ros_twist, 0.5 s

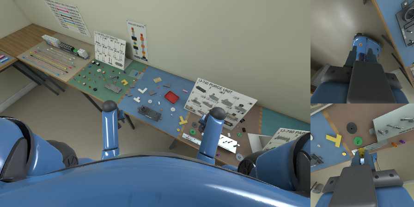R 355 -320 958, 0 1 -100, -58 -81 -1, 16. L 372 257 964, 1 1 -100, 30 -95 -1, 33. Base. Camera 90 -12 1726, 50 3 -87, 5 -100 -1

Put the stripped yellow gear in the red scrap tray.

right_twist: {linear: {x: 0.001, y: 0.001, z: 0.000}, angular: {x: 0.00, y: 0.00, z: 0.00}}
right_gripper: {position: 0.000}
left_twist: {linear: {x: 0.001, y: 0.001, z: -0.001}, angular: {x: 0.00, y: 0.00, z: 0.00}}
left_gripper: {position: 0.034}
cmd_vel: {linear: {x: 0.076, y: 0.153}, angular: {z: 0.460}}
